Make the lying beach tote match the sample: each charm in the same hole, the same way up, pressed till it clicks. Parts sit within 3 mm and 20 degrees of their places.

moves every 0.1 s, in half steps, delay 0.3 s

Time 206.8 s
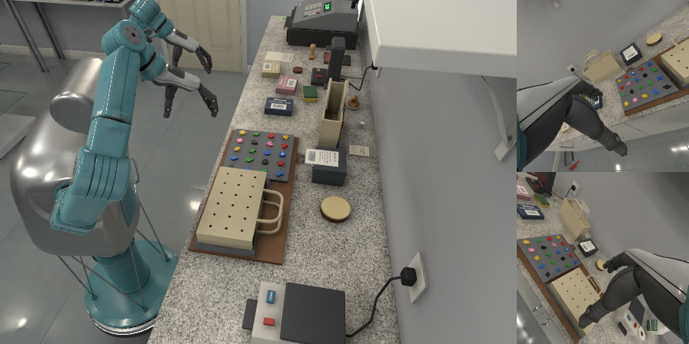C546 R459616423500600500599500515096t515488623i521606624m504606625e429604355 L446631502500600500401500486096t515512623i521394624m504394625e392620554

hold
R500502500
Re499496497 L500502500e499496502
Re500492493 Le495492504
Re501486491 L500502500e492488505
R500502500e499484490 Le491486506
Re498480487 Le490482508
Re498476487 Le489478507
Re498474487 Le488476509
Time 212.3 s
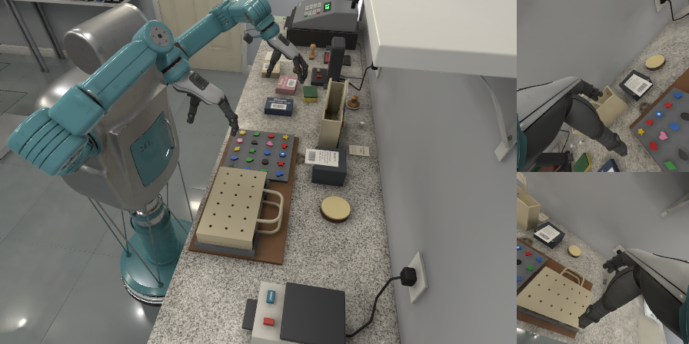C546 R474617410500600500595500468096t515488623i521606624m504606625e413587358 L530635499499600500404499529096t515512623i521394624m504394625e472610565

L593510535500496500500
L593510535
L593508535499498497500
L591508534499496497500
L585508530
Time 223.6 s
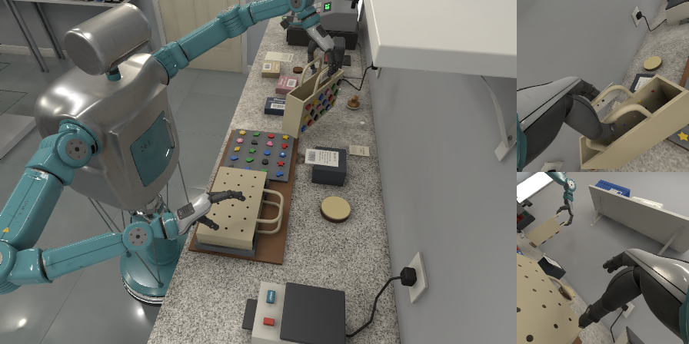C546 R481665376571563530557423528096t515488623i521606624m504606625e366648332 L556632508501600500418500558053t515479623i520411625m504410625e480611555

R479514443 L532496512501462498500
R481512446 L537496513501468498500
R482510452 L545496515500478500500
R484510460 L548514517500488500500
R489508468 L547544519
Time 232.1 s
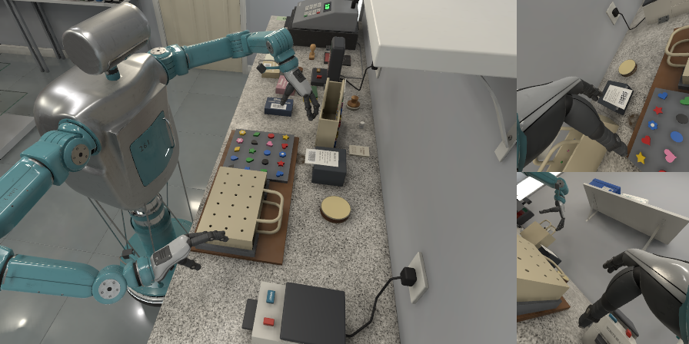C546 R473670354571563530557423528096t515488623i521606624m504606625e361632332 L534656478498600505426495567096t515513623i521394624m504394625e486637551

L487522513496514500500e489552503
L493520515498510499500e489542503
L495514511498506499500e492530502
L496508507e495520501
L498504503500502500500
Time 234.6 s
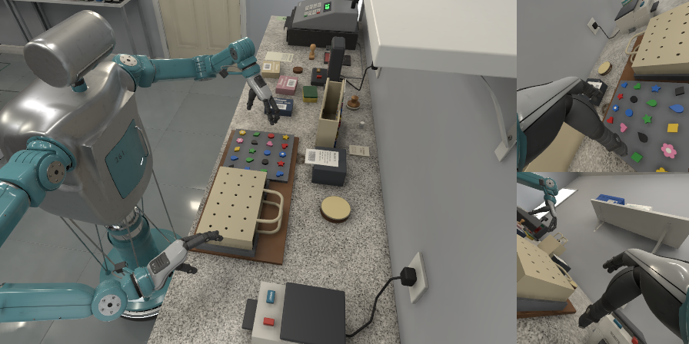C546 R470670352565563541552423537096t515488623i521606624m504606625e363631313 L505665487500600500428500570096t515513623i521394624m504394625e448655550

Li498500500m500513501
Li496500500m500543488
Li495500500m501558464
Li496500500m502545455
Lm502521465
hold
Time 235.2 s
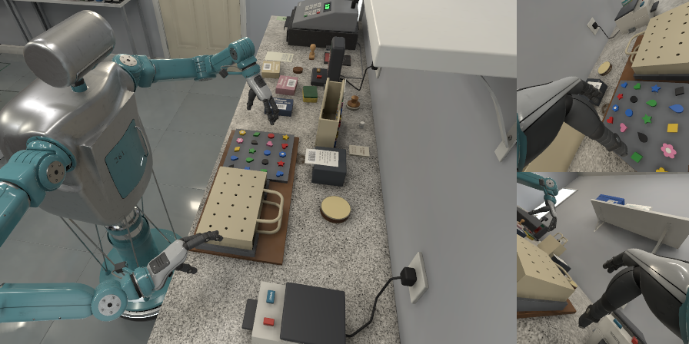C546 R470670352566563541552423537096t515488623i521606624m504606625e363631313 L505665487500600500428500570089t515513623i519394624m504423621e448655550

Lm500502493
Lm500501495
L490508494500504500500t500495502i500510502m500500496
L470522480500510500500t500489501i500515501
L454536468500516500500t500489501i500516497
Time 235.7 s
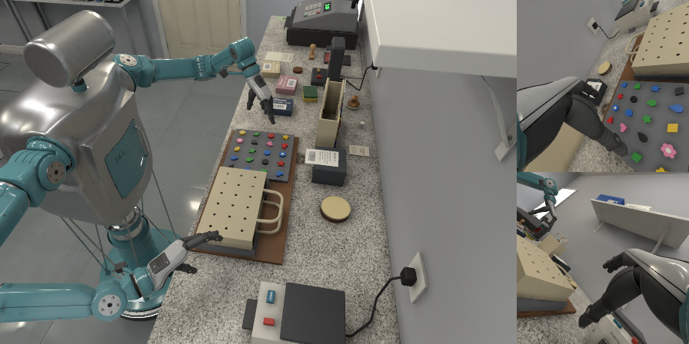C546 R470670352566563541552423537096t515488623i521606624m504606625e363631313 L505665487500600500428500570072t515513623i516395624m506457577e448655550

L443544459500520500500t500489500i500512492
L438548455500520500500t500490496i500511484
L436548454500520500500t500488490i501511486
L438546455500522500500t500487483i501510490
L443544459500520500500t500490486i501510497
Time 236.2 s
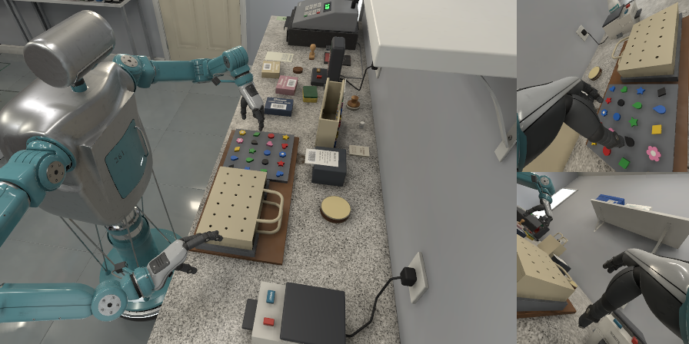C546 R470670352565563541552423537096t515488623i521606624m504606625e363631313 L494673480500600500437500578048t516499624i516415620m506456574e445661551

L456534469499516502500t500490491i500506499
L477518484t500493498i500501500
Lt500493498i501508498m500500499
Lt500501499i500501500m500501500
Lt501498499m500500501
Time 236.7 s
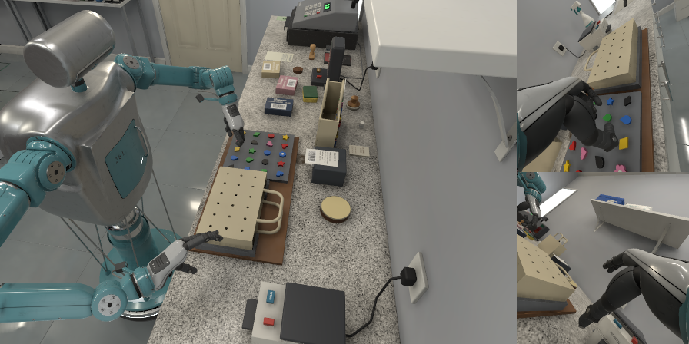C546 R470670352565563541552423537096t515488623i521606624m504606625e363631313 L480684470500600500451500587023t516481607i517430608m506456574e442667550

Lm500500501
hold
Lt500494499i501507498m500500499
L502500501t501485495i503516493m500500497
Lt500499500i500499500m500500499
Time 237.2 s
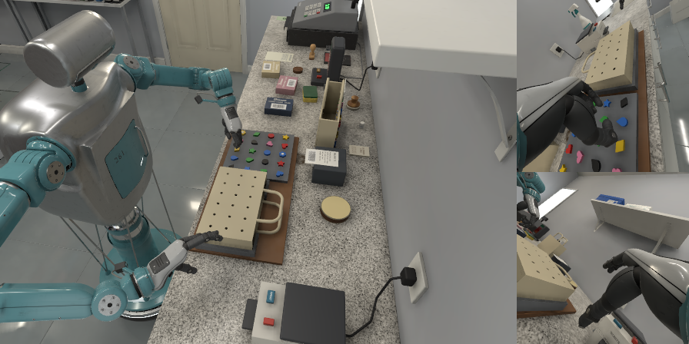C546 R470670352566563541552423537096t515488623i521606624m504606625e363631313 L480684470500600500451500587018t517477606i517431607m506457575e442667550

Lm500500501
Lt500508503i498490504
L499504502
L499532502501502498500
L500564500
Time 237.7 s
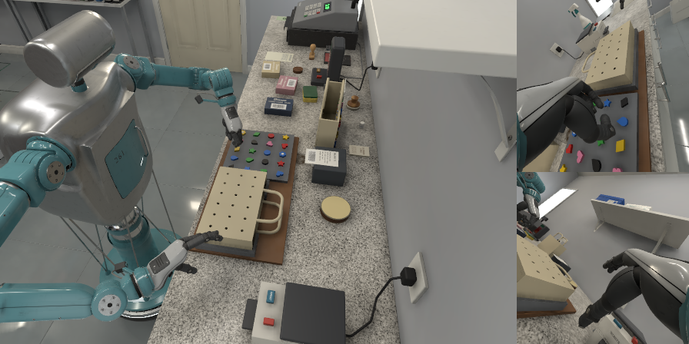C546 R470670352566563541552423537096t515488623i521606624m504606625e363631313 L480684470500600500451500587012t517473605i517433607m506457574e442667550

L500578500498502499500
L500572500
L500546500
hold
hold
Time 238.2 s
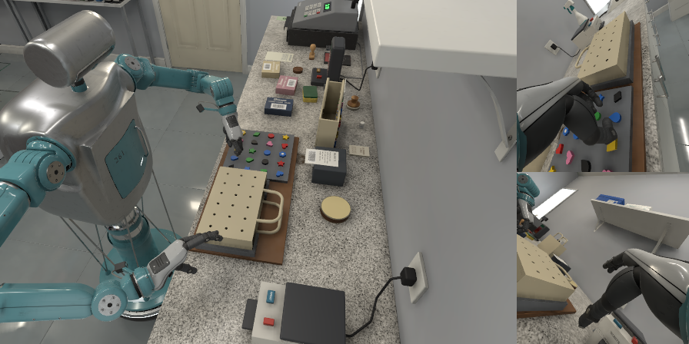C546 R470670352565563541552423537096t515488623i521606624m504606625e363631313 L480697470500600500452500588016t517475607i517431608m506457574e437672552

hold
L500500500
L498502499502500501500
L498506499
L500506500
L500506500
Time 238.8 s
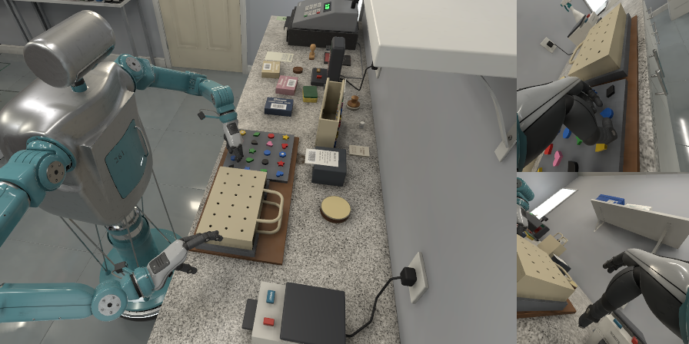C546 R470670352566563541552423537096t515488623i521606624m504606625e363631313 L480701470500600500452500588016t517475607i517431608m506457574e436673552

L500504500
L500504500
L500504500
L500504500
L500504500
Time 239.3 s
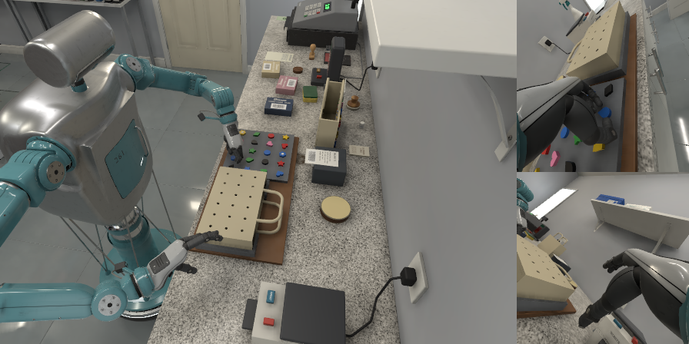C546 R470670352566563541552423537096t515488623i521606624m504606625e363631313 L480702470500600500452500588016t517475607i517431608m506457574e436674552

L500506500
L500506500
L500504500
L500504500
L500506500
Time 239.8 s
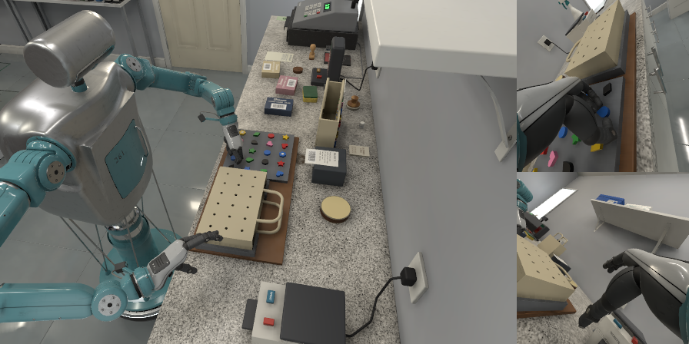C546 R470670352566563541552423537096t515488623i521606624m504606625e363631313 L480704470500600500452500588016t517475607i517431608m506457574e436674552

L500506500
L500500500
hold
Li500499501
hold
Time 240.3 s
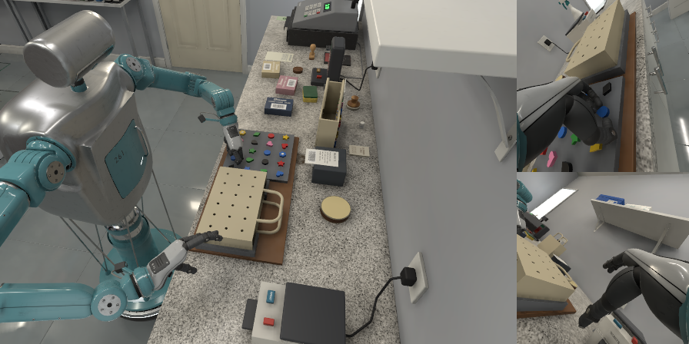C546 R470670352566563541552423537096t515488623i521606624m504606625e363631313 L480704470500600500452500588016t517475606i517431607m506457574e436674552

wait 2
Lt500496500i500503501
Lt500495500i500505500
hold
Lt500497500i501505500
Li500505500
Lt500498500
Lt500501499i500501499m500500499
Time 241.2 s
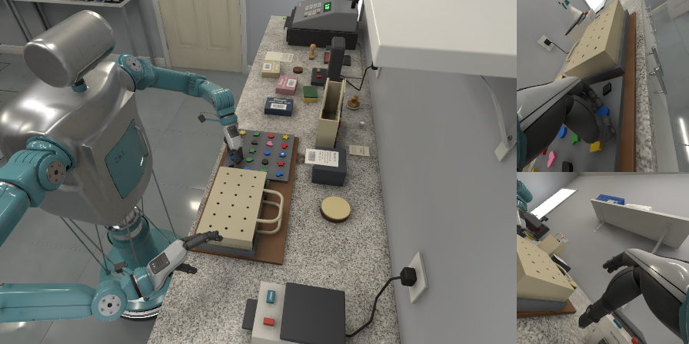C546 R470670352566563541552423537096t515488623i521606624m504606625e363631313 L480704470500600500452500588009t517471607i518436608m506457574e436674552

Lt500499498i500501498m500500497
L500496500
L500476500t501496499i501503500m500500497
L501450498m500500497
L505426489t500498500m500500497
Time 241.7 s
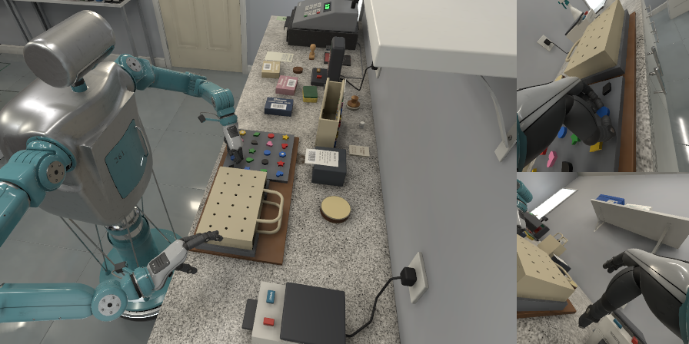C546 R470670352566563541552423537096t515488623i521606624m504606625e363631313 L480704470500600500452500588008t517471606i518438607m506457572e436674552

L507416476500502500500t500498499i500504498m500500497
L514422454i500504498m500500497
L519440434499504502500t500498499m500500497
L524468418
L525490408500502500500
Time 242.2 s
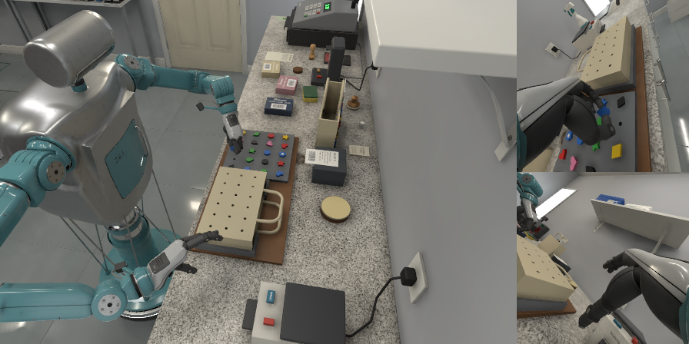C546 R470670352566563541552423537096t515488623i521606624m504606625e363631313 L482686465500600500453500588007t518470606i518438608m506457568e445668545

L528500404500502500500
L528502404
L528504404498502499500
L526504403
L528504404499504497500
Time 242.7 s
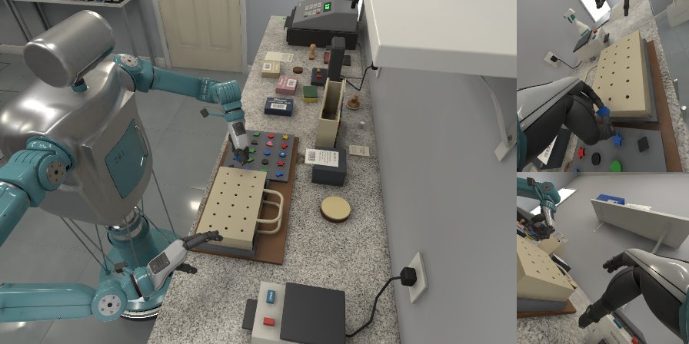C546 R470670352566563541552423537096t515488623i521606624m504606625e363631313 L489682441499600501455499589007t518469606i518438608m506457566e456666522

L528506407
L524512421
L517514440498500499500
L510510471
L504504493
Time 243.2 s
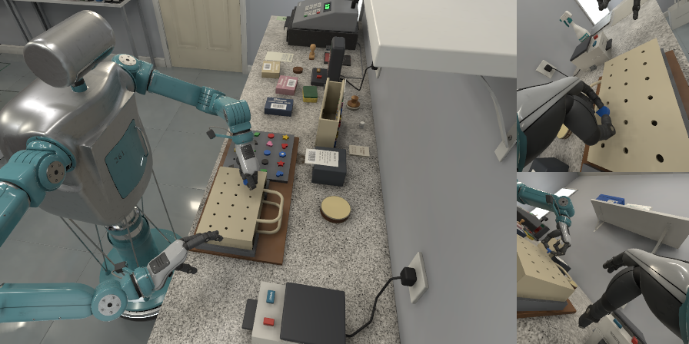C546 R470670352566563541552423537096t515488623i521606624m504606625e363631313 L495683416499600501457499590007t518469606i518438608m506457566e459661499

hold
L500500500
L501500498499504502500
L499504497496512502500
L499508497493520503500
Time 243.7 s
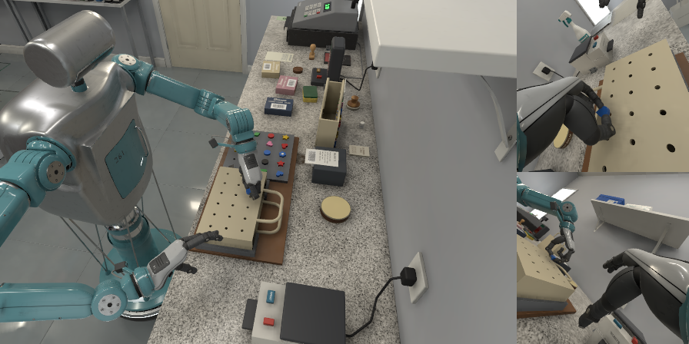C546 R470670352566563541552423537096t515488623i521606624m504606625e363631313 L497685413500600500457500591007t518469606i518438608m506457566e459661496

L500512500495516504500
L500510500
L500510500
L500510500
L500510500
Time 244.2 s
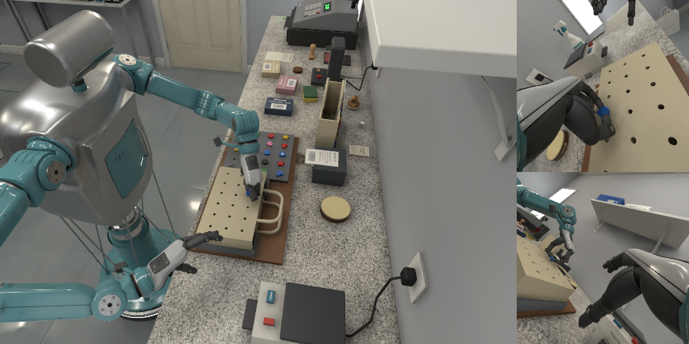C546 R470670352565563541552423537096t515488623i521606624m504606625e363631313 L497687412497600497468502595007t518469606i518438608m506457566e459662496

L500510500
hold
hold
hold
L500502500
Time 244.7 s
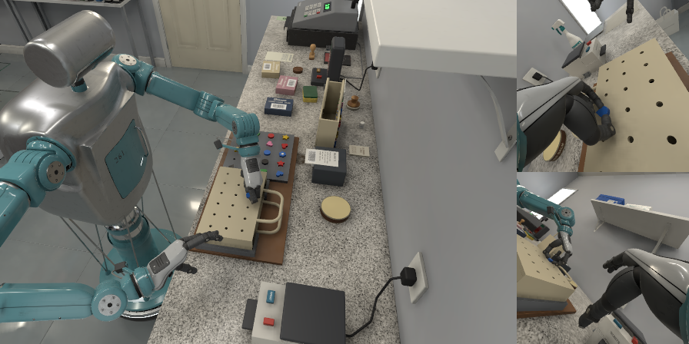C546 R470670352566563541552423537096t515488623i521606624m504606625e363631313 L497689412497600497468502595007t518470606i518438608m506457566e458663496

hold
hold
L498502499
hold
hold
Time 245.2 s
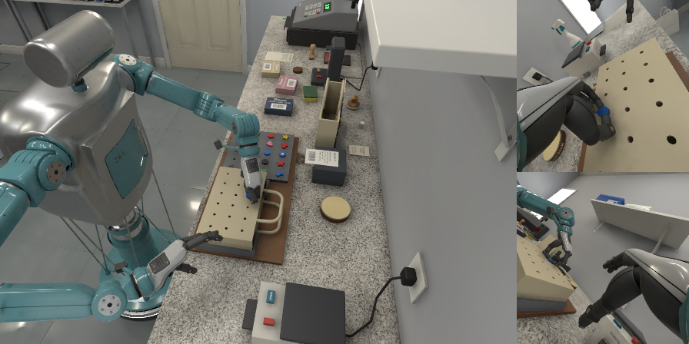C546 R470670352566563541552423537096t515488623i521606624m504606625e363631313 L497689412497600497468502595007t518470606i518438608m506457566e458663496

L500502500t499499499m500499500
Lt500499500i501502499
Lt500501500i500499500m500501500
Lm500501500
Lt500502500i499498500
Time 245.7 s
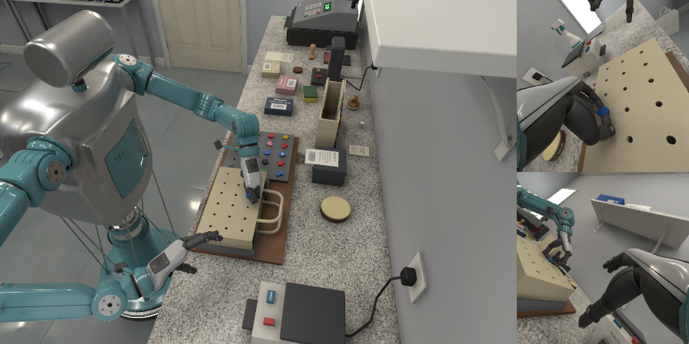C546 R470670352566563541552423537096t515488623i521606624m504606625e363631313 L496689412497600497468502595007t518470606i518438608m506456566e458663496

Lt500503500i500498500
Lt500504500i500497500
hold
Lt500501500
L500488500
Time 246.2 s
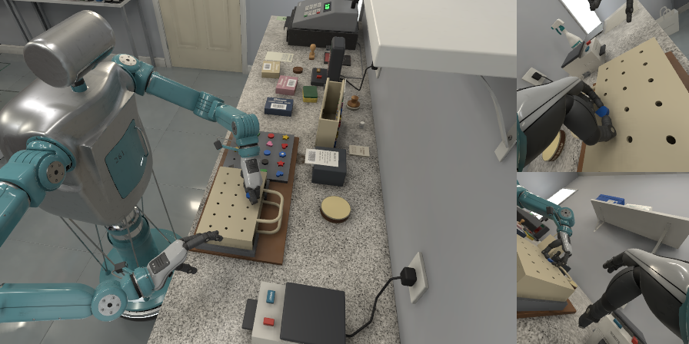C546 R470670352566563541552423537096t515488623i521606624m504606625e363631313 L496689412497600497468502595012t518473606i518435608m506457566e458663496

L500474500
L499474509505500499500m500500503
L496484521514500497500t499499500m500500506
L495494527m500500506
L497500528505500499500m500499505
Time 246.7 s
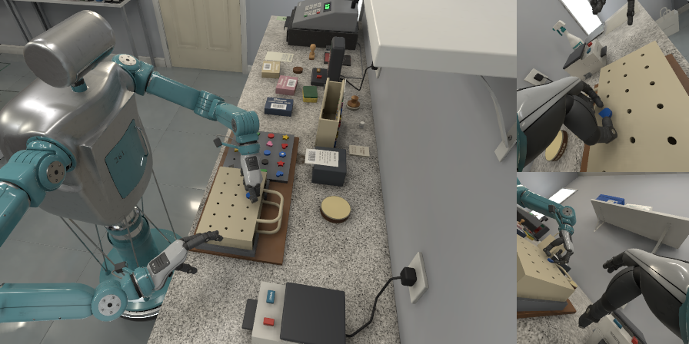C546 R470670352566563541552423537096t515488623i521606624m504606625e363631313 L496686413497600499468501595013t518474606i518434608m506457566e459661496

L498512520
L499520509m500500502
L499524502
L500526500m500500501
L499536502
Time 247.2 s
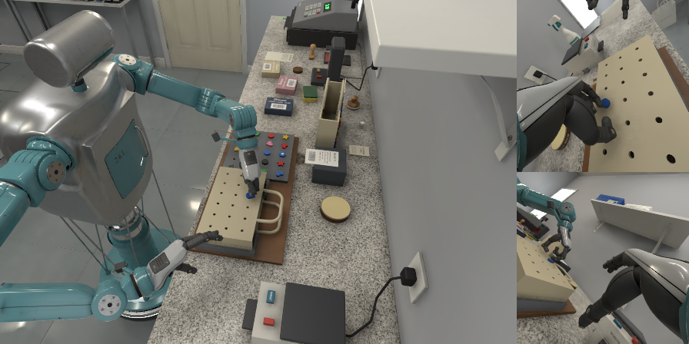C546 R470670352566563541552423537096t515488623i521606624m504606625e363631313 L496687419499600504468496595013t517473606i518434608m506456573e459662500

L499542502i499497502
L498540503i498496504
Li498495506
Li498494508
Li497493509
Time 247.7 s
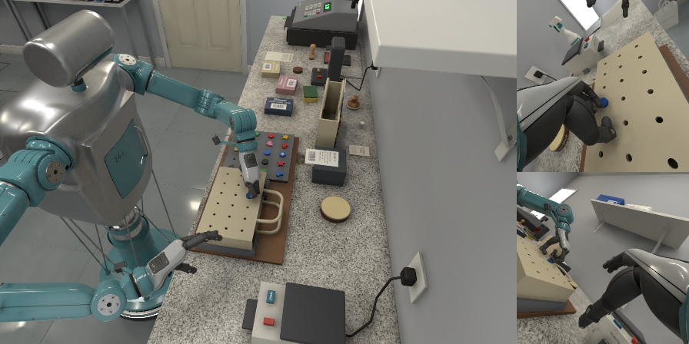C546 R470670352566563541551423537096t515488623i521606624m504606625e363632313 L496689418500600501467499595011t517473606i518436602m506456574e459664500

L497534505t500503500i497489510
L497500505t500504500i497485510
L498458508i497484509
L496452530504492500500i497485506e512474523
L491472565500480500500i500498499
L486496597500472500500i501506496
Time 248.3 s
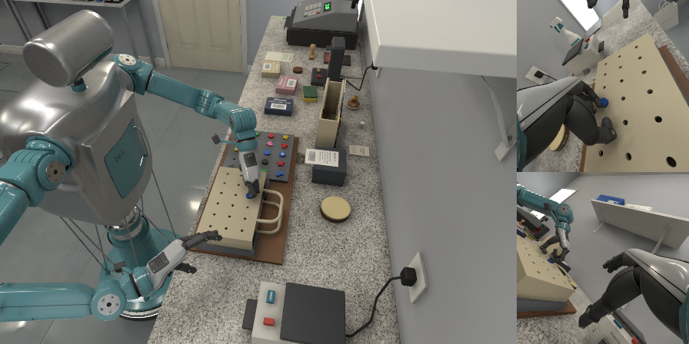C546 R470670352566563541552423537096t515488623i521606624m504606625e363632313 L495687419499600502467497595018t517476606i517430610m506456574e460661500

L486504608500470500500i502508495
L486506608500468500500
L483504609500466500500
L484504612500466500500i500501500
L485506610500468500500
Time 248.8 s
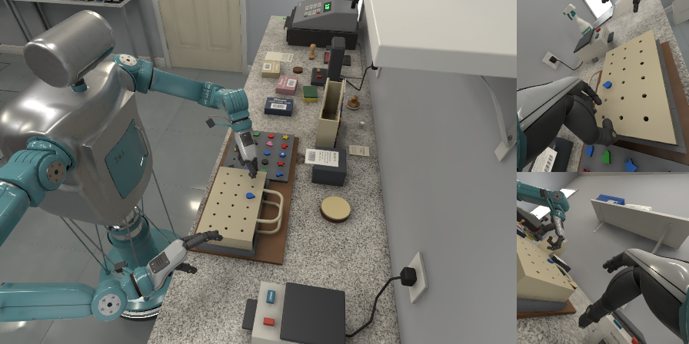C546 R470670352566563541552423537096t515488623i521606624m504606625e363631313 L493682440499600502449498586020t517477606i517427608m506456574e457665522

L486512608500468500500
L484520607500466500500
L485532606500466500500
L487544599500468500500
L488548593500470500500
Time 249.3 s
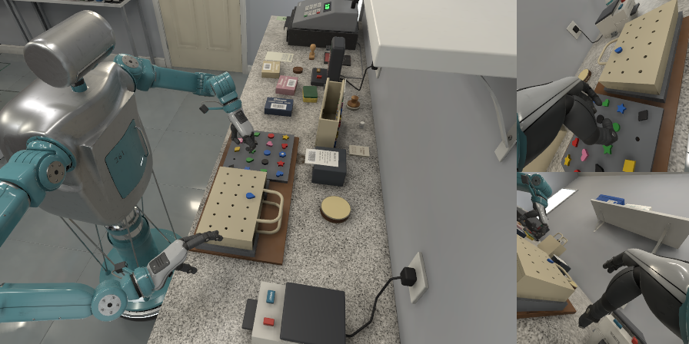C546 R470670352566563541552423537096t515488623i521606624m504606625e363631313 L489684469499600501425499566019t517477606i517429608m506456574e444668547

L489546584500472500500
L492530556500480500500
L496512521
hold
hold
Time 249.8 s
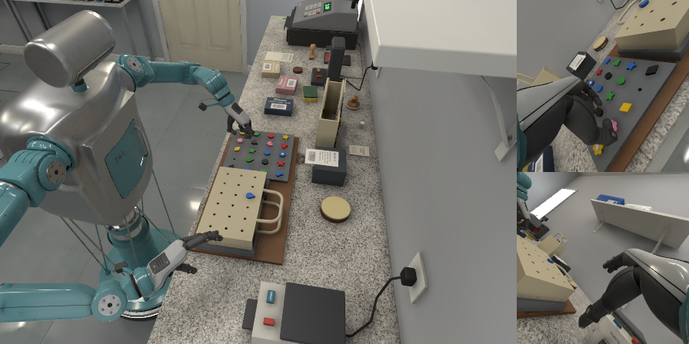C546 R470670352566563541552423537096t515488623i521606624m504606625e363631313 L485695494500600500409500542019t517477606i517429608m506456574e426665565

hold
hold
L500520500
L500536500
L499538502
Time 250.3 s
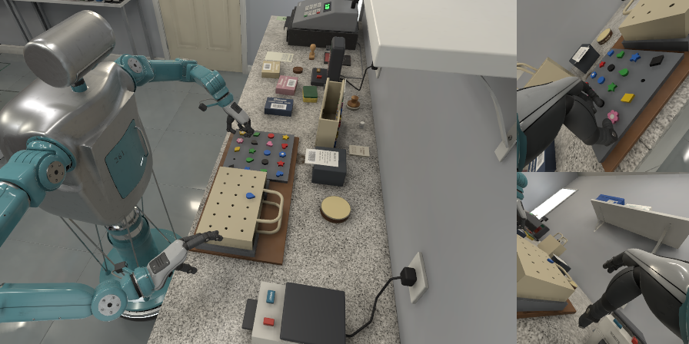C546 R470670352566563541552423537096t515488623i521606624m504606625e363631313 L485696495500600500409500541019t517477606i517429608m506456574e426665565

L497530501
L498518499
Le500494504
hold
hold
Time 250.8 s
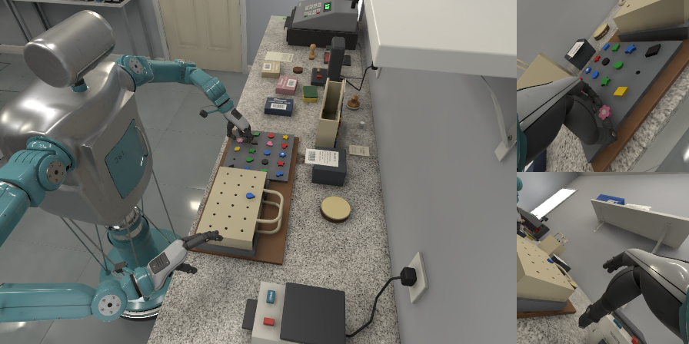C546 R470670352566563541552423537096t515488623i521606624m504606625e363631313 L484703495500600500409499541019t517477606i517429608m506456574e424668566

L500500500t500498500i500503500
Lt500496500i500505500
hold
Lt500497500i500505500
Lt500498500i500505500
Li501505500
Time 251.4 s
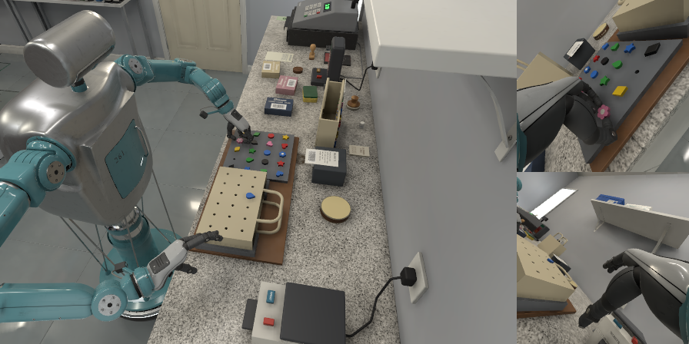C546 R470670352566563541552423537096t515488623i521606624m504606625e363631313 L485704495500600500409500541015t517475606i517432608m506456574e424666566

Lt500502500i500501499
Lt500500499i500502498m500500499
L500498500t500498499i500502498m500500497
L500476500i500504499
L500452493m500500497
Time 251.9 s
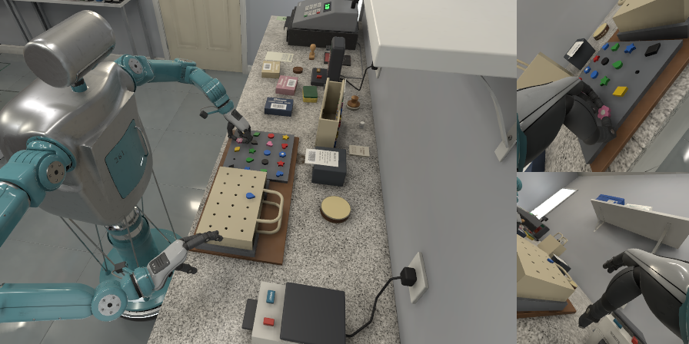C546 R470670352566563541552423537096t515488623i521606624m504606625e363631313 L485703495500600500409500541012t517474606i518436608m506456574e424666566

L505438465498504499500t500498499m500500497
L508436437498506499500i501504499m500500497
L510440417500508500500m500500497
L510446410500508500500i501504498m500500497
L510456406500508500500
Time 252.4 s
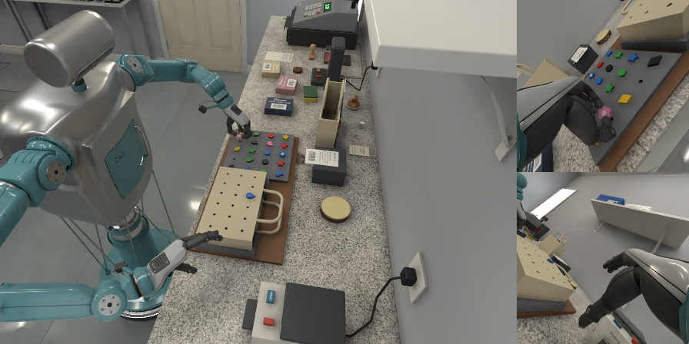C546 R470670352566563541552423537096t515488623i521606624m504606625e363631313 L485693490500600499409500542011t517472607i518436608m506456570e432667560

L511468401501508498500
L511484397501510498500
L510494394500510500500
L510500394498508499500
L511502397498508499500
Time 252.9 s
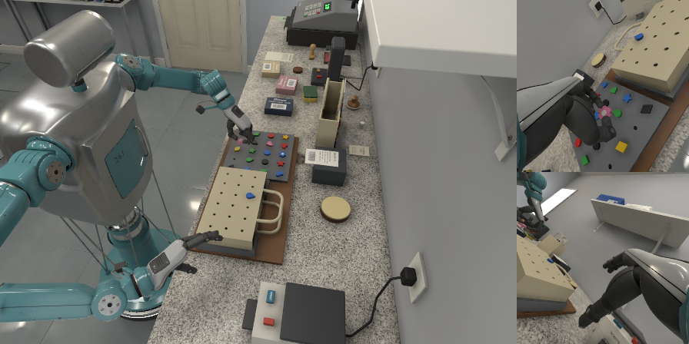C546 R470670352566563541552423537096t515488623i521606624m504606625e363631313 L488682465500600500413500549011t517472607i518436608m507456566e450668536

L511502397498508499500
L512500395498508499500
L510500394498508499500
L511502397498508499500
L511502397498508499500
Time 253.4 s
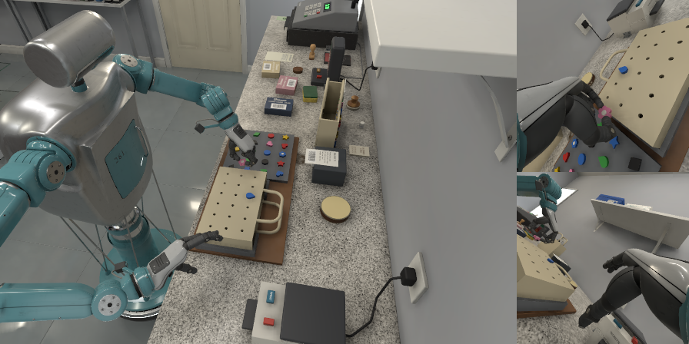C546 R470670352566563541552423537096t515488623i521606624m504606625e363631313 L491682437500600500417500556011t517472607i518436608m507456566e458666511

L513504398498508499500
L512510411498508499500e498468431
L511514432498506499500e502464454
L507510465498504499500e502476478
L505504489
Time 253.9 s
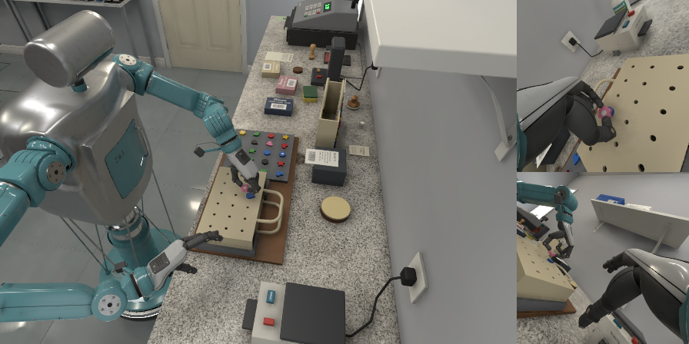C546 R470670352566563541552423537096t515488623i521606624m504606625e363631313 L494682409500600500421500562011t517472607i518436608m507456566e458660489

hold
hold
hold
hold
hold
